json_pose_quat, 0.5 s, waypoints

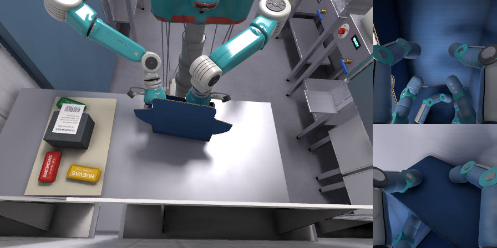R 535 -185 939, 65 11 -75, -48 82 -30, 30, tips 0 -27 120, 29 0 121, 0 17 118, -11 0 119. L 523 -48 990, -1 -1 -100, 83 55 -1, 44, tips 0 28 123, 28 0 123, 0 -29 123, -28 0 123. Base. Camera 905 -158 1649, -44 10 -89, 6 99 8
{"right": {"position": [0.535, -0.185, 0.939], "rotation": [0.348, -0.292, 0.889, -0.054], "gripper": 0.030, "thumb": [0.000, -0.027, 0.120], "index": [0.029, 0.000, 0.121], "middle": [0.000, 0.017, 0.118], "ring": [-0.011, 0.000, 0.119]}, "left": {"position": [0.523, -0.048, 0.990], "rotation": [0.000, -0.473, -0.881, 0.007], "gripper": 0.044, "thumb": [0.000, 0.028, 0.123], "index": [0.028, 0.000, 0.123], "middle": [0.000, -0.029, 0.123], "ring": [-0.028, 0.000, 0.123]}, "base": [0.000, 0.000, 0.000]}

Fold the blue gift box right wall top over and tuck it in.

{"right": {"rotation": [0.350, -0.292, 0.889, -0.053], "gripper": 0.015, "thumb": [0.000, -0.010, 0.112], "index": [-0.001, 0.000, 0.105], "middle": [0.000, -0.004, 0.104], "ring": [0.016, 0.000, 0.096]}, "left": {"position": [0.536, -0.014, 1.030], "rotation": [0.000, -0.481, -0.877, 0.005], "index": [0.029, 0.000, 0.124], "ring": [-0.029, 0.000, 0.123]}, "base": [0.000, 0.000, -0.001]}
